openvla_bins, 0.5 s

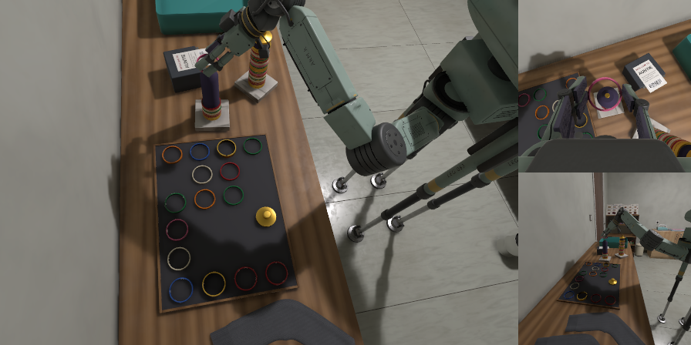R -127 -291 755, -72 24 66, 14 -87 47, 58. Base. Camera 841, 9 -41 -91

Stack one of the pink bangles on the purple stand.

127 127 135 128 128 128 120 128 128 128
